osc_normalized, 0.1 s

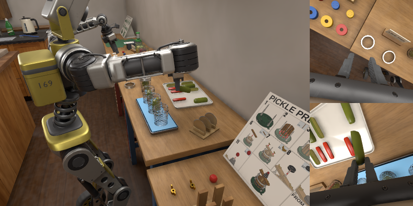R 492 -125 979, 16 13 -98, -50 -84 -20, 17. L 405 420 1062, 29 -1 -96, 0 -100 0, 36. Base. Camera -88 -828 1413, 46 73 -50, 84 -55 -3

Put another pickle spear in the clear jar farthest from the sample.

[-0.054, -0.046, 0.107, 0.145, 0.134, -0.058, 0.73, 0.000, 0.000, 0.000, 0.000, 0.000, 0.000, 0.35, 0.000, 0.000, 0.000]
